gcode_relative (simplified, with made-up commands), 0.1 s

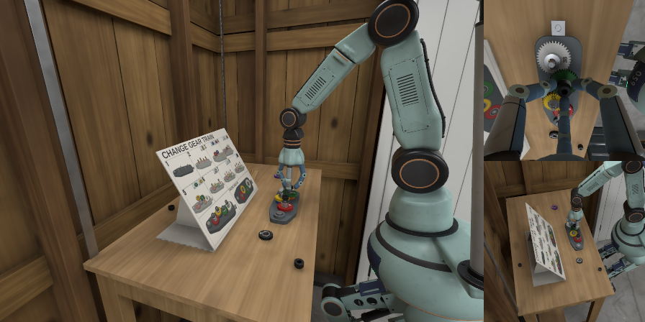R 314 -78 68, 0 0 -100, -87 49 0, 29, tips 0 -22 147, 19 11 147, -19 11 147. Base. Camera 215 718 404, 33 -90 -29, -94 -34 -2

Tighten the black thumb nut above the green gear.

G91 G1 X0.0 Y0.0 Z0.0 A0.0 B0.0 C0.2 S29.3
